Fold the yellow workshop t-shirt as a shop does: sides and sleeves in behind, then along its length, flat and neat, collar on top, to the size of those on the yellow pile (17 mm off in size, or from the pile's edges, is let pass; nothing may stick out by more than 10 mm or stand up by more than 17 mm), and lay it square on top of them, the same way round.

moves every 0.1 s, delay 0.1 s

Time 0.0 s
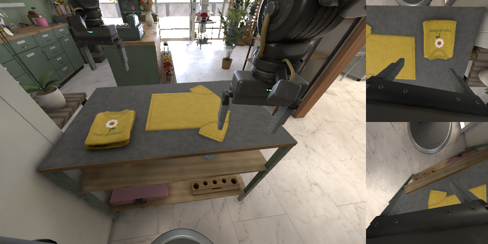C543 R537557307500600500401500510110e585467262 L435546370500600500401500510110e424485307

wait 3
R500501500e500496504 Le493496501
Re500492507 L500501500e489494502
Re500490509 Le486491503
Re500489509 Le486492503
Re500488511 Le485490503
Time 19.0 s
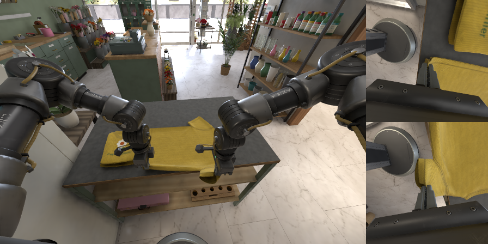C543 R535632316500600495494505600002e586528318 L458642328501600494495506600003e406540332

R499488518 L500498506498500500500
R499489520498500500500 L499499506497500500500
R499490523498500500500 L500498507496500500500
R498492524498500500500 L500499507497500500500
R498493525498500500500 L500499507497500500500
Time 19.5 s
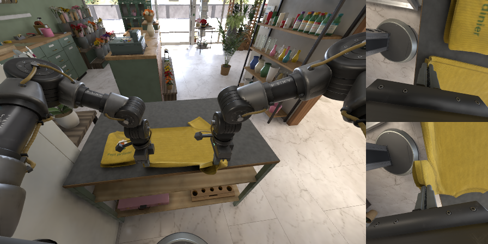C543 R535627326500600492494508600002e585525317 L458642331501599489495511599003e406540332

R498494526498500500500 L499499506497500500500
R498497526498500499500 L499500507497500500500
R498499527498500499500 L499500507497500500500
R498501526498500500500 L500501507497500500500
R498503527498500500500 L500501507497500500500
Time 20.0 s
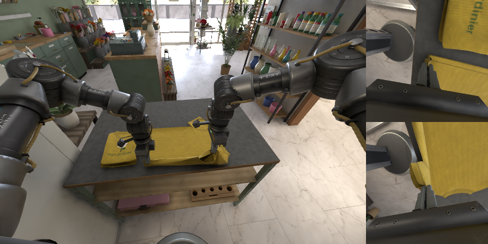C543 R534624338501599488494512599002e580525318 L458641334501599484495516599003e407540332

R498505526498500500500 L500502507496500500500
R499507525 L499502507496500500500
R499508524499500500500 L499502507497500499500
R498510523498500500500 L499502506497500499500
R498511521498500500500 L499503505497500500500
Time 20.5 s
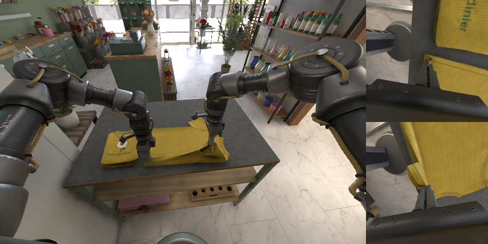C543 R533627351501599485494515599002e572529321 L458642338502598478495522597003e408541332

R498512520498500500500 L500503505497500500500
R499514518e480521504 L500503505497500500500
R499514517499500499500e479524504 L500503505e506500501
R500515514498500499500e478525503 L500504504498500500500
R499515513e476525501 L500503504498500500500
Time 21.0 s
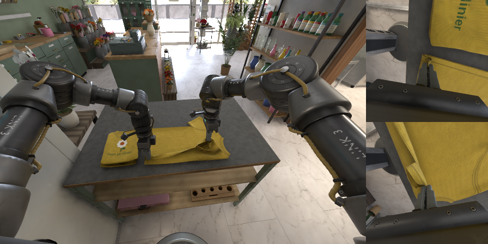C543 R532633360501598481495519598002e561538323 L457643340502596473495527596003e410542333

R499516510498500500500e479523501 L499504503497500500500
R499516509e481523500 L500503503497500500500
R501514508499500500500 L500503503
R500514506499500500500 L500503502498500500500
R500513505 L500503502498500500500
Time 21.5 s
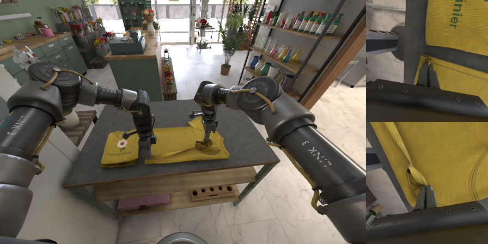C543 R532640366501598478495522597002e551550323 L457645342502595469495531595003e413544334

R499513504499500500500 L500503502498500500500
R500510503499500500500 L500503502498500500500
R500509500
R500506500 L500501500
hold
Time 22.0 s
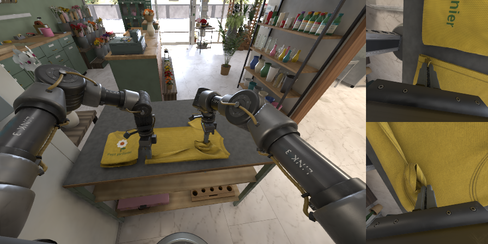C543 R532646367501597476495524597002e546557322 L457647343502594466495534594003e415545335

hold
L500500500
hold
hold
R500499499500500500531 L500500500499500500530
hold
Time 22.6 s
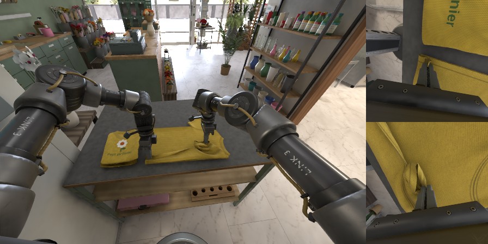C543 R532647367501597476495524597002e545558322 L457647343502594467495534594003e415545335

hold
hold
hold
hold
R500500500 L500500500501500500500
R500501502501500500500 L500500501502500500500
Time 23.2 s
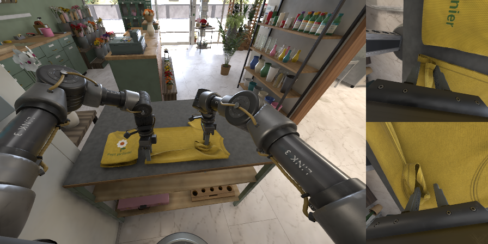C543 R532647367501597476495524597033e546557322 L457647343502594466495534594033e415546335

R500501504502500500500 L500499502504500500500
R500501505504500500500 L500499503505500500500
R500500505505500500500 L500499504506500500500
R500500505506500500500 L500500505507500500500
R500500505506500500500 L500500505508500500500
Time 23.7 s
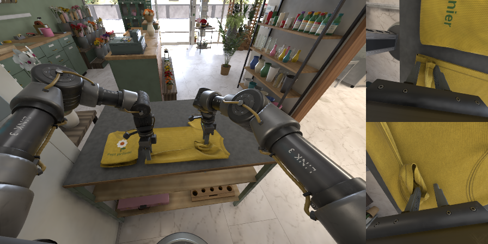C543 R532647369501598482495518598033e547556323 L457647344502596473495527596033e413545334

R500500504507500500500e518496503 L500500505508500501500
R500499504506500501500e518497501 L500499504507500501500
R500499504505500501500e514498503 L500500504506500501500
R500500504504500500500 L500500503505500500500
R500500502503500500500
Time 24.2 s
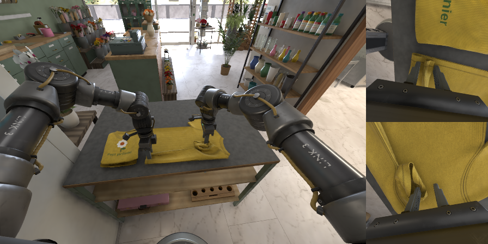C543 R531647371500600491494509599033e554554324 L457647347501599485495516599033e411543334

hold
hold
hold
hold
hold
R500496500 L499501501501500500500
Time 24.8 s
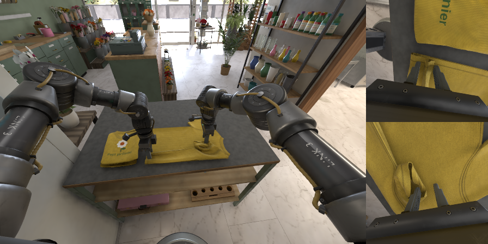C543 R532647372500600493494507600033e557554324 L457647347501599486495514599033e411543333

R500492500501500500500 L499502503502500500500
R500489500 L499503504503500500500
R500490499501500500500 L499503504503500500500
R501492498501500500500 L499503504503500501500
R501493498502500500500 L499502505503500501500
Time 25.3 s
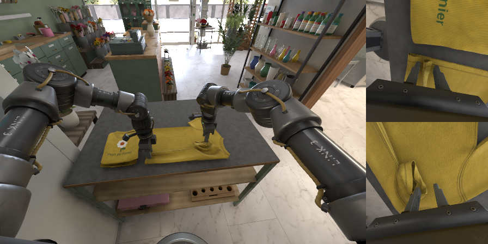C543 R532644372500600494494506600033e558551324 L457648348501599489495511599033e410544333

R501494498 L499501505
R501496497 L499500506502500500500
R500498496501500500500 L499500507503500500500
R500499494 L499500508503500500500
R501499491501500500500 L499500509503500500500
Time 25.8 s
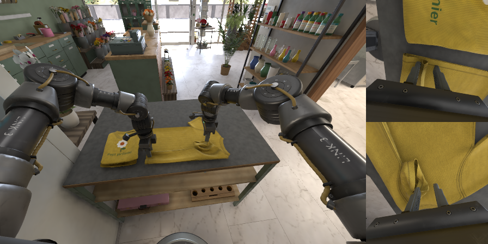C543 R532642371500600497494503600033e562548324 L456649351501600493495507600033e410544333

R503499489501500500500 L500500509503500500500
R503499487502500500500 L500501510503500500500
R502499486 L500501510503500500500
R502499486501500501500 L499500511
R502499488501500501500 L500500510502500500500
